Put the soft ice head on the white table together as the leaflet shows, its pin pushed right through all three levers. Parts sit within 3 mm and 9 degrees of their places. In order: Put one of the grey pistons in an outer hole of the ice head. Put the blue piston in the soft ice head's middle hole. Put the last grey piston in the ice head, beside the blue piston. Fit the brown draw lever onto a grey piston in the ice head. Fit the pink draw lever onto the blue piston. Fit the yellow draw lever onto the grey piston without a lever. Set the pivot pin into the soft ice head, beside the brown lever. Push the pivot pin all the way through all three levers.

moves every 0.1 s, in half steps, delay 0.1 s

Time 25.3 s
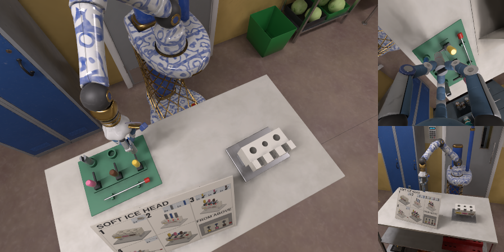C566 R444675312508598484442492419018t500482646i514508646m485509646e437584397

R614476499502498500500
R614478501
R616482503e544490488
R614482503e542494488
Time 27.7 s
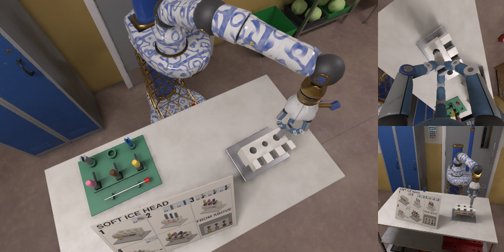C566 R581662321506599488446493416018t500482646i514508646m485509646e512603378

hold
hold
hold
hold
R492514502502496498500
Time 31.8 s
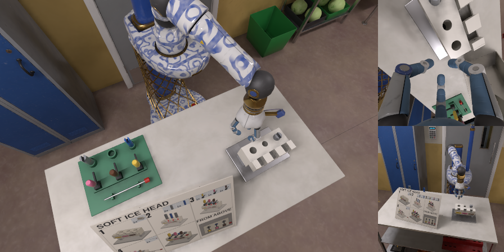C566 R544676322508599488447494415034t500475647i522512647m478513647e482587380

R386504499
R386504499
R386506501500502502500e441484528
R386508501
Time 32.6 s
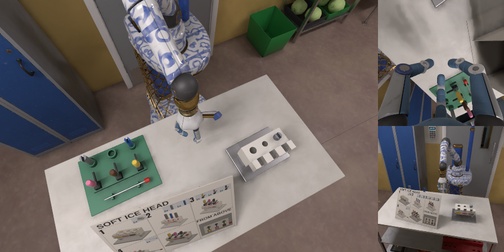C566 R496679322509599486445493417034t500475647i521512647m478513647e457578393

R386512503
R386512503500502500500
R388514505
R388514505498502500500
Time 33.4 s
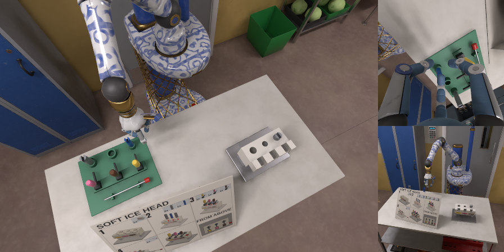C566 R448684323509598485443492418034t500475647i521512647m478513647e435582402

R432510503500502500500
R456506502
R480504501
hold
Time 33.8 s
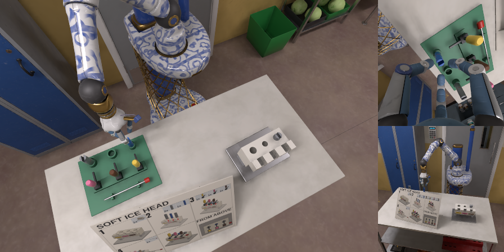C566 R432687324509598484442492419034t500475647i521512647m478513647e428585404

hold
hold
R502510500
R504522500500502502500
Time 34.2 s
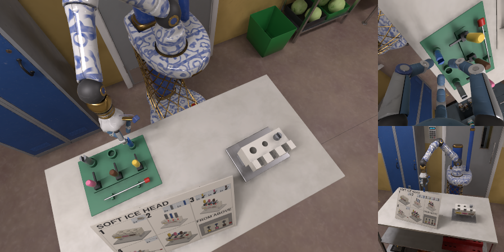C566 R432687324509598484442492419034t500475647i521512647m478513647e428585404

R504532498
R504534498
R504530496
R502526498
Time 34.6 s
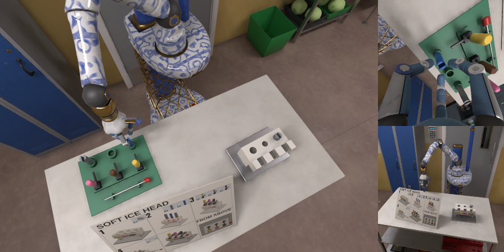C566 R433693324508598484441492419034t500475647i521512647m478513647e428587401

R502514498
hold
hold
Rt500504500i498499500m503498500
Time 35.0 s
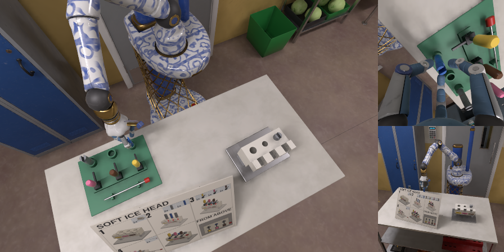C566 R433697323508598484441492419034t500475647i521512647m478513647e428589399

Rt500506500i496497500m505497500
Rt500506500i496497500
R500500500t500506500i496497500m505497500
Rt500506500i495498500m505497500
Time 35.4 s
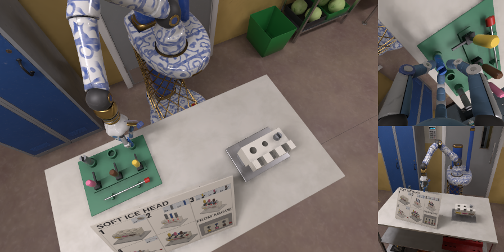C566 R433696323508598484441492420024t500481647i518510647m483510647e428589399

Rt500506500i495498500m505497500
Rt500501500i495498500
Rt500502499i499499499m503498499
Rt500509495i490494494m511493493
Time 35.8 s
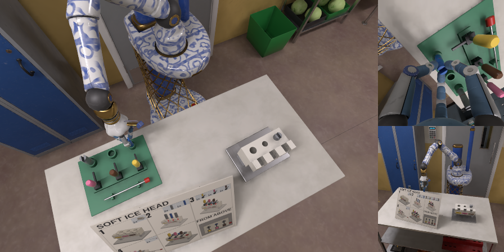C566 R433696323508598484441492420017t500484648i514509647m485509648e428589399

Rt500517491i482489488m520488487
Rt500521488i477487484m525485482
Rt500520489m523485484
Rt500517491i481489488m520487487
Rt500514494i485491492m516489490
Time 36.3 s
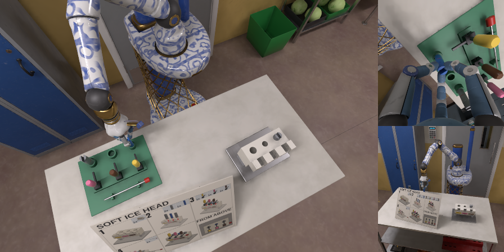C566 R433697323508598484441492420013t500486646i513508646m487508646e428589399

Ri485491491
R500498500t500514493m516488490
R500488500
R500474500
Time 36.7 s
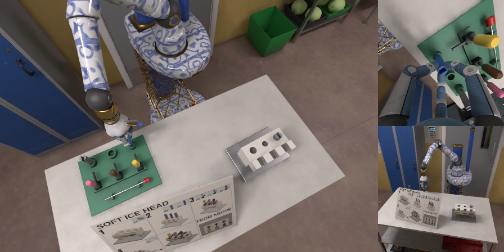C566 R433696323508598484441492419014t500486647i513508646m487508647e428589399

R506458500e505484516
R518450499e511480518
R540450498
R566454497
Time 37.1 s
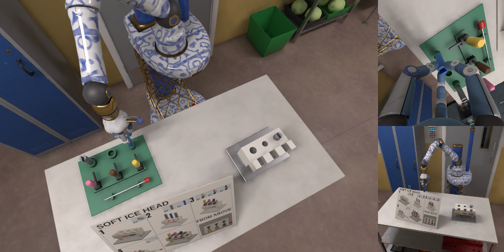C566 R435688323508598484441492420013t500486647i513508646m487508647e429585402

R586458494500498500500
R598460494
R604462496502498500500
R606466496e542484492
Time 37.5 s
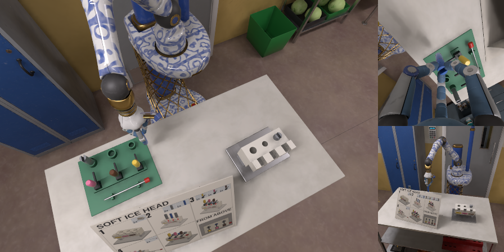C566 R454679322507599484442492419013t500486647i513508646m487508647e439579403

R604468494e538490490
R604470494500498500500
R606472496
R606472496500498498500
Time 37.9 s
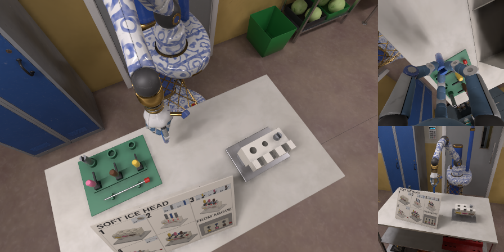C566 R476672321507599485443492418013t500486647i513508646m487508647e448576401

R604474494502498498500
R606476494
R608478493500498500500e537508470
R608478493
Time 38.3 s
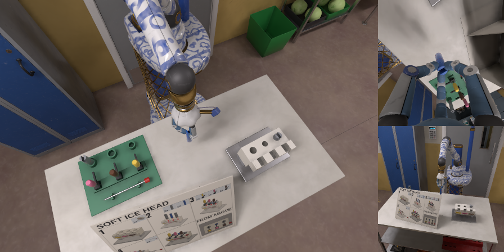C566 R499667320507599487444493418013t500486647i513508646m487508647e458576396

R606480494i485490491m516487489
R608484493500498498500
R608486493
R606488494500498500500
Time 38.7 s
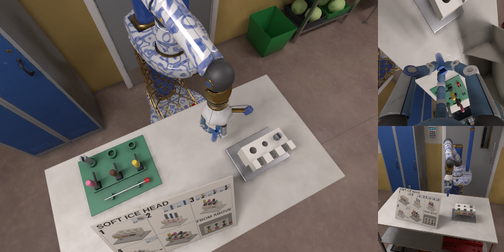C566 R521663319507599487445493417013t500486647i513508646m487508647e467579389

R608490493
R608494493500498500500e562538461
R610498493
R606502494t500515492m517486489
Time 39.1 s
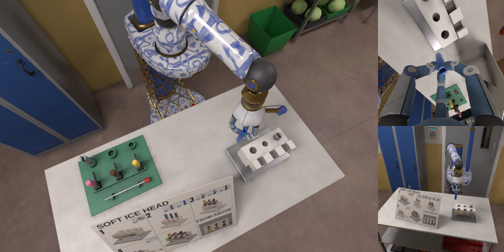C566 R544661317507599488446494416013t500486647i513508646m487508647e481585381

R600506496t500517491i482488489m519485487
R586510496500498500500t500519490i480487487m521484485
R562510495t500520489i479487486m522483484
R538506498t500515492i486490491m516487489
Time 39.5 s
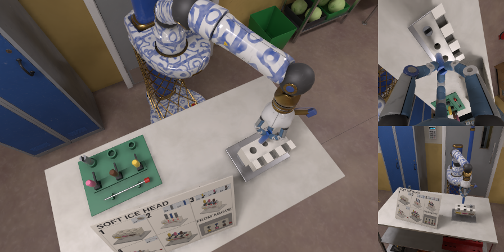C566 R564663316507599489447494415013t500486647i512507646m487508646e497595376

R516502501t500514493i486490492
R504500500
Rt500515492
hold
hold
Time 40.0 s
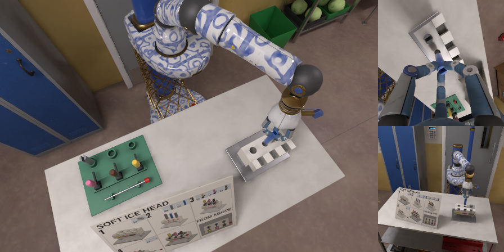C566 R567664316507599489447494415013t500486647i513507646m487508647e502599375

hold
R500498500
R500496500
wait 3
R502512500500504498500
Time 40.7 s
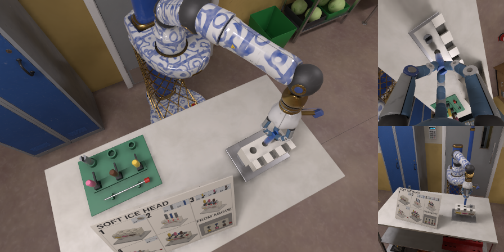C566 R567663316507599488447494415013t500486647i513507646m487508647e502598375

R504524502500508498500i486490491m515486490
R502526502
R500522500
R500522500
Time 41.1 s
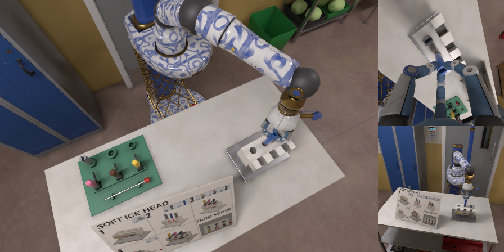C566 R568667316507599488444494417013t500486647i513507646m487507647e502599375

R500528500
R500536502e496512488
R500544500t500516492i486489491m517486489
R500554500t500518490i484488489m519485487
